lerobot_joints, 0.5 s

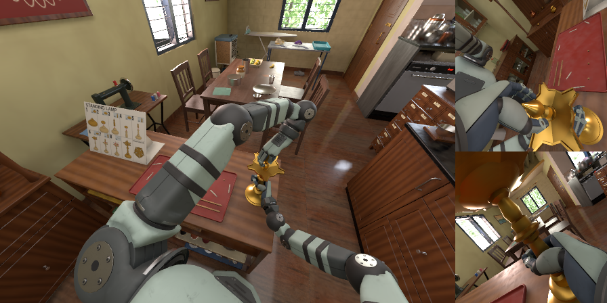R joints 62 5 54 72 -52 25 -19, 524 161 955, 17 98 -2, 98 -17 2, 0, tips 12 40 102, 17 43 106, 4 37 103, -10 38 102. L joints 117 -5 14 48 -42 -113 -142, 514 119 1118, 0 1 -100, 93 -37 -1, 42, tips 13 -12 104, 20 -67 105, 5 -67 105, -8 -34 55. Torso joints 814. Base. Head 33 46. Camera 124 44 1548, 58 37 -72, 54 -84 0
{"right_j1.pos": 62.4, "right_j2.pos": 5.0, "right_j3.pos": 53.7, "right_j4.pos": 71.6, "right_j5.pos": -51.9, "right_j6.pos": 25.5, "right_j7.pos": -18.7, "right_grip.pos": 0, "right_thumb_x.pos": 12.5, "right_thumb_y.pos": 40.0, "right_thumb_z.pos": 101.5, "right_index_x.pos": 17.3, "right_index_y.pos": 43.3, "right_index_z.pos": 105.7, "right_middle_x.pos": 3.8, "right_middle_y.pos": 37.1, "right_middle_z.pos": 103.2, "right_ring_x.pos": -10.2, "right_ring_y.pos": 38.4, "right_ring_z.pos": 102.4, "left_j1.pos": 117.0, "left_j2.pos": -5.0, "left_j3.pos": 14.4, "left_j4.pos": 47.9, "left_j5.pos": -42.5, "left_j6.pos": -113.0, "left_j7.pos": -141.7, "left_grip.pos": 52, "left_thumb_x.pos": 12.8, "left_thumb_y.pos": -12.3, "left_thumb_z.pos": 104.5, "left_index_x.pos": 20.4, "left_index_y.pos": -66.7, "left_index_z.pos": 105.0, "left_middle_x.pos": 5.4, "left_middle_y.pos": -66.6, "left_middle_z.pos": 105.2, "left_ring_x.pos": -8.1, "left_ring_y.pos": -33.8, "left_ring_z.pos": 55.0, "t1.pos": 813.9, "forward.pos": 0.0, "left.pos": 0.0, "turn_left.pos": 0.0, "pan.pos": 32.6, "tilt.pos": 46.0}

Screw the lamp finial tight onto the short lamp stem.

{"right_j1.pos": 62.4, "right_j2.pos": 5.1, "right_j3.pos": 53.6, "right_j4.pos": 71.6, "right_j5.pos": -51.9, "right_j6.pos": 25.4, "right_j7.pos": -18.7, "right_grip.pos": 0, "right_thumb_x.pos": 14.8, "right_thumb_y.pos": 53.4, "right_thumb_z.pos": 94.8, "right_index_x.pos": 16.0, "right_index_y.pos": 28.5, "right_index_z.pos": 98.8, "right_middle_x.pos": 3.5, "right_middle_y.pos": 35.0, "right_middle_z.pos": 102.0, "right_ring_x.pos": -10.2, "right_ring_y.pos": 38.3, "right_ring_z.pos": 102.4, "left_j1.pos": 121.2, "left_j2.pos": 7.9, "left_j3.pos": 23.5, "left_j4.pos": 59.5, "left_j5.pos": -20.0, "left_j6.pos": -94.8, "left_j7.pos": -119.0, "left_grip.pos": 52, "left_thumb_x.pos": 12.9, "left_thumb_y.pos": -12.4, "left_thumb_z.pos": 104.5, "left_index_x.pos": 20.4, "left_index_y.pos": -66.8, "left_index_z.pos": 105.0, "left_middle_x.pos": 5.4, "left_middle_y.pos": -66.7, "left_middle_z.pos": 105.2, "left_ring_x.pos": -8.1, "left_ring_y.pos": -33.4, "left_ring_z.pos": 54.7, "t1.pos": 813.9, "forward.pos": -0.1, "left.pos": 0.1, "turn_left.pos": 0.0, "pan.pos": 32.6, "tilt.pos": 46.0}
